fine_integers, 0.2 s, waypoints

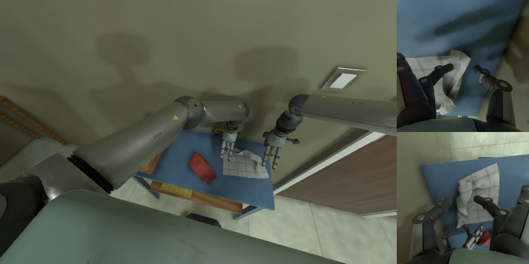R 567 -252 112, 0 1 -100, -100 1 0, 42, tips 0 -31 145, 23 102 129, 0 29 146, -23 100 131. L 605 -50 30, 0 0 -100, 100 0 0, 36, tips 0 28 145, 23 -103 129, 0 -26 146, -23 -103 129. Base. Camera 130 15 725, 60 14 -79, 23 -97 0
56685,-25244,11249,-22104,22296,98,4223,0,-3073,14468,2303,10226,12932,0,2919,14633,-2303,10045,13114,60463,-5035,3046,-22154,-22223,25,3632,0,2802,14458,2303,-10283,12902,0,-2600,14632,-2303,-10311,12875,0,0,0

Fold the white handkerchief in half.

56594,-25287,11237,-22169,22264,53,4231,0,-3088,14463,2303,10174,12997,0,2888,14628,-2303,10308,12860,59934,-5102,5953,-22151,-22239,15,3624,0,2809,14446,2303,-10229,12922,0,-2682,14647,-2303,-10306,12885,-8,-17,-2
